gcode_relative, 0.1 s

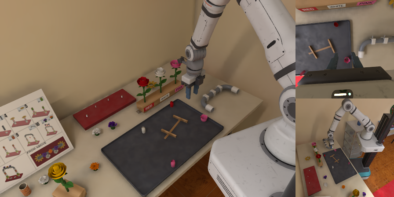R 552 29 851, 1 0 -100, 34 -94 0, 42. Base. Camera -202 500 1553, 73 -24 -63, -36 -93 -6

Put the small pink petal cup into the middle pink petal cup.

G91 G1 X-18.1 Y-8.4 Z-13.8
